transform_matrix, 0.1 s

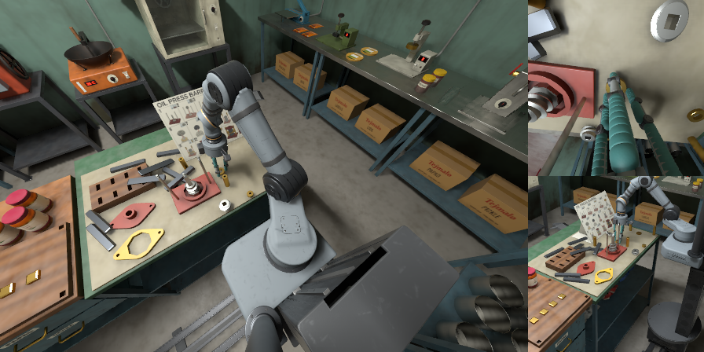R 542 27 38, -1 10 -99, 76 -65 -8, 41. Base. Camera 0 130 746, 46 -31 -83, -56 -83 0
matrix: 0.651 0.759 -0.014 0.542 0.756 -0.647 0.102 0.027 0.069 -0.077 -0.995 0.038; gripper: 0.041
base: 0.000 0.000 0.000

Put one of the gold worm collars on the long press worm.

matrix: 0.652 0.758 -0.015 0.541 0.755 -0.648 0.103 0.026 0.068 -0.079 -0.995 0.077; gripper: 0.034
